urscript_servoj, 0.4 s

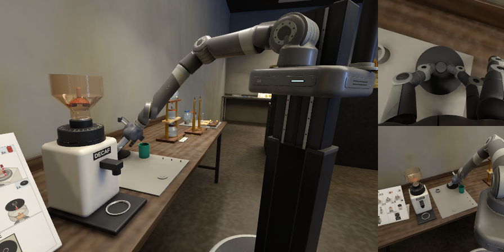R joints 84 86 34 76 27 -11 15, 483 -633 39, 50 -41 -77, -60 -80 3, 23, tips 0 -24 175, 30 113 166, 0 22 177, -30 113 166. Torso joints 914. Base. Camera 712 381 388, -54 -81 -21, -84 55 3
servoj([1.4688, 1.4975, 0.5950, 1.3182, 0.4702, -0.1991, 0.2534])
rq_move(216)
set_thumb([0.000, -0.024, 0.175])
set_index([0.030, 0.113, 0.166])
set_middle([0.000, 0.022, 0.177])
set_ring([-0.030, 0.113, 0.166])
set_torso([0.914])
set_base([0.000, 0.000, 0.0000])

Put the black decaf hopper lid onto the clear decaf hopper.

servoj([1.4692, 1.4926, 0.5946, 1.3224, 0.4717, -0.1996, 0.2544])
rq_move(241)
set_thumb([0.000, -0.006, 0.169])
set_index([0.030, 0.103, 0.172])
set_middle([0.000, -0.004, 0.166])
set_ring([-0.030, 0.103, 0.173])
set_base([0.000, 0.000, -0.0001])
